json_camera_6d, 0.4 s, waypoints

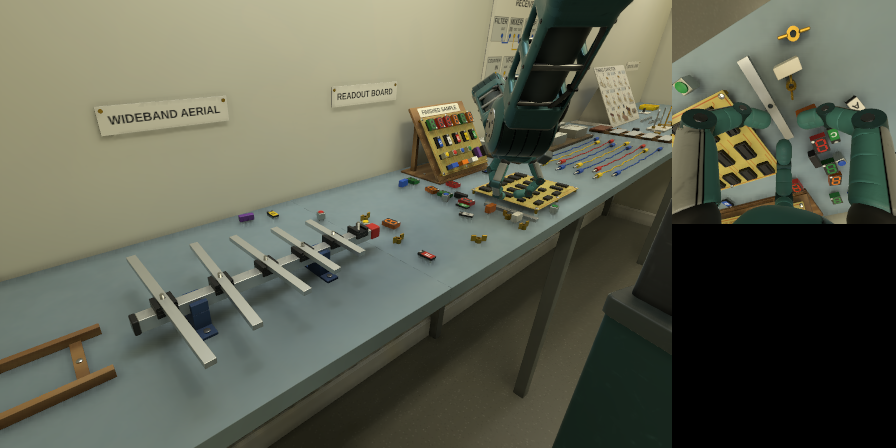R 400 -65 885, -1 90 43, -96 -12 25, 33, tips 0 -25 137, 21 12 137, -21 12 136. Base. Camera 368, 0 -90 -44
{"arm": {"position": [0.400, -0.065, 0.885], "rotation": [-0.276, 0.411, -0.869, -0.961, -0.125, 0.246], "gripper": 0.033, "thumb": [0.000, -0.025, 0.137], "index": [0.021, 0.012, 0.137], "middle": [-0.021, 0.012, 0.136]}, "base": [0.000, 0.000, 0.000]}

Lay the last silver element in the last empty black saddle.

{"arm": {"position": [0.418, -0.066, 0.898], "rotation": [-0.353, 0.410, -0.841, -0.935, -0.152, 0.319], "gripper": 0.033, "thumb": [0.000, -0.025, 0.137], "index": [0.021, 0.013, 0.137], "middle": [-0.022, 0.013, 0.137]}, "base": [0.000, 0.000, 0.001]}
